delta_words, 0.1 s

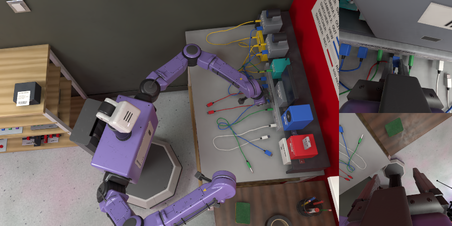R 112 1220 129, 0 100 0, -31 0 -95, 94. L 411 1489 622, 52 85 4, 7 0 -100, 19. Base. Camera 1528, -6 93 36, 100 7 0

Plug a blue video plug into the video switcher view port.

R right 0 L right 7 close 19 B500500500
